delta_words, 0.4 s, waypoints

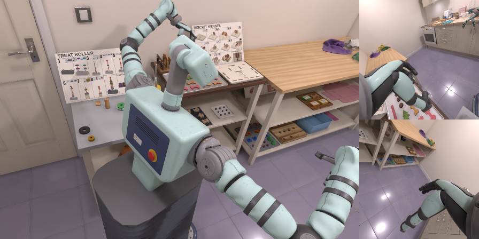R 607 674 512, 0 100 0, 76 0 65, 81, tips 13 -10 103, 18 89 104, 3 90 105. L 75 520 1215, 6 90 -43, -99 1 -11, 32, tips 13 -9 92, 13 -70 92, 5 -37 63. Base. Camera 942, 5 65 75, 100 -8 0

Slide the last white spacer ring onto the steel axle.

R right 1 down 1 tipaway 0t500500500i500500500 L left 76 down 89 away 58 ccw 27 open 1t500500500i500500501m500500500 B500500500
